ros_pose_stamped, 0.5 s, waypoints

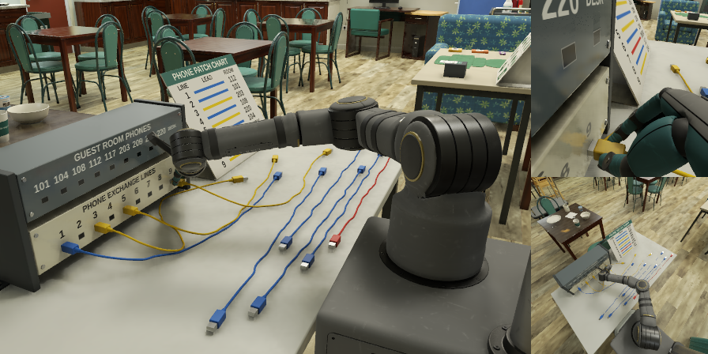R 632 -205 877, 64 -10 -76, -14 -99 1, 3, tips 12 28 104, 14 49 105, 6 38 53. Base. Camera 39 632 1312, 38 -84 -39, -91 -41 0
pose: {position: {x: 0.6323, y: -0.2050, z: 0.8767}, orientation: {x: 0.936, y: -0.065, z: 0.344, w: 0.031}}
gripper: {position: 0.0035}
thumb: {thumb_x: 0.0119, thumb_y: 0.0275, thumb_z: 0.1036}
index: {index_x: 0.0136, index_y: 0.0492, index_z: 0.1052}
middle: {middle_x: 0.0057, middle_y: 0.0380, middle_z: 0.0533}
base: {forward: 0.0000, left: 0.0000, turn_left: 0.000}

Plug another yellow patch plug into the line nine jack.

pose: {position: {x: 0.6403, y: -0.2025, z: 0.8760}, orientation: {x: 0.936, y: -0.064, z: 0.345, w: 0.031}}
gripper: {position: 0.0000}
thumb: {thumb_x: 0.0174, thumb_y: 0.0559, thumb_z: 0.0897}
index: {index_x: 0.0191, index_y: 0.0201, index_z: 0.0886}
middle: {middle_x: 0.0057, middle_y: 0.0380, middle_z: 0.0532}
